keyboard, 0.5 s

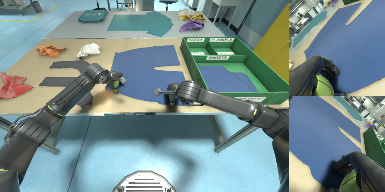R 136 497 394, 0 100 6, 0 -6 100, 45, tips 15 17 124, 21 77 125, 4 77 125, -12 76 122, -28 78 109. L -140 497 479, 1 100 5, -30 6 -95, 44, tips 15 -17 124, 21 -76 125, 4 -76 125, -12 -76 122, -28 -78 109. Base. Head 0 50. Camera 1314, 0 77 64, 100 0 0

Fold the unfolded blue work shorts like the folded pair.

R> w1 x45 thumb 2 24 -4 index 0 -16 -2 middle 0 -12 -1 ring 0 -7 0 little 0 -7 0 L> x39 thumb 0 -16 -3 index 0 13 -2 middle 0 9 -2 ring 0 8 0 little 0 7 0
